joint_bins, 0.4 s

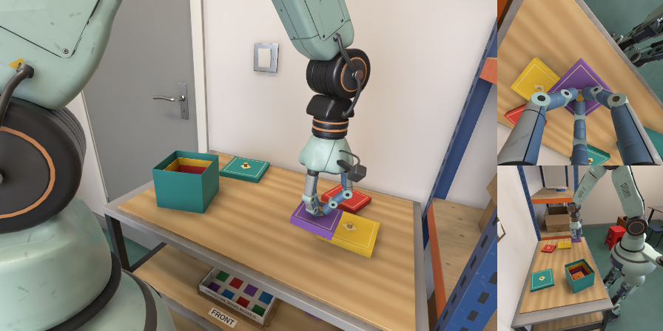R joints 43 19 120 5 35 -141, 285 -293 126, -2 -3 -100, -7 100 -3, 8, tips 0 -12 145, 10 5 145, -11 6 146. Torso joints 285. Base. Camera -174 -293 417, 86 28 -43, 32 -95 3

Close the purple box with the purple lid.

81 103 146 111 131 171 0 128 128 128 128 128 128 128 128 128 128 128 128 128
